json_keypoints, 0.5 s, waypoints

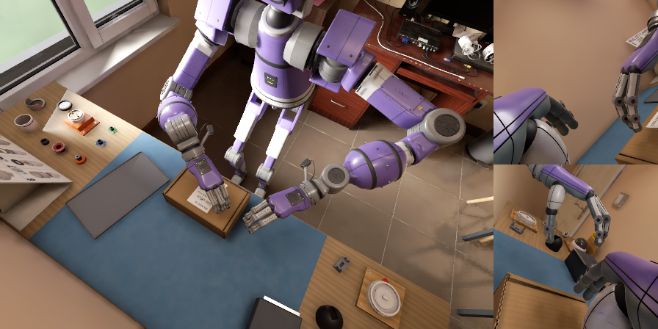R 501 67 109, 16 30 -94, 41 85 34, 78, tips 13 1 124, 21 95 125, 4 94 126, -12 94 122. L 511 210 157, 49 -32 -81, -68 44 -59, 80, tips 15 1 125, 21 -94 126, 4 -94 125, -12 -95 122. Base. Camera 732 231 786, -48 -18 -86, -50 86 9
{"right": {"points": [481.7, 31.2, 221.4, 481.1, 25.9, 91.9, 520.8, 109.0, 125.4], "thumb": [13.4, 1.5, 124.3], "index": [21.2, 94.7, 125.4], "middle": [3.8, 94.2, 125.7], "ring": [-12.4, 94.2, 121.8]}, "left": {"points": [451.9, 248.2, 254.6, 477.2, 232.3, 128.1, 545.2, 188.1, 186.9], "thumb": [14.7, 1.0, 124.6], "index": [21.4, -94.2, 125.5], "middle": [4.4, -94.2, 125.1], "ring": [-12.4, -95.1, 121.9]}, "base": [0.0, 0.0, 0.000]}

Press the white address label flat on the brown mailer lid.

{"right": {"points": [453.0, 30.1, 215.2, 449.3, 21.6, 84.0, 493.4, 112.6, 121.2], "thumb": [22.4, -8.3, 123.5], "ring": [-12.4, 93.8, 121.8]}, "left": {"points": [451.9, 247.7, 254.5, 477.2, 231.7, 127.9, 545.3, 187.7, 186.7], "thumb": [14.8, 0.5, 124.6], "index": [21.4, -94.4, 125.5], "middle": [4.4, -94.4, 125.1], "ring": [-12.4, -94.6, 121.8]}, "base": [0.0, 0.1, 0.000]}
